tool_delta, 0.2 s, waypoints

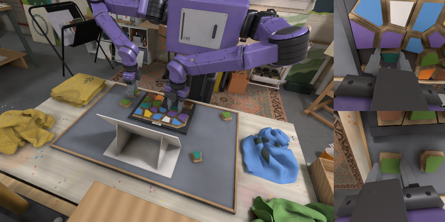R -155 515 720, 0 100 0, -19 0 -98, 45. L 59 508 583, -1 100 0, -89 -1 46, 39. Base. Camera 552, 3 67 74, 100 -4 0

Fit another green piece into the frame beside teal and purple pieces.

R500500489500500500498 L500500490500500500500 B500500500
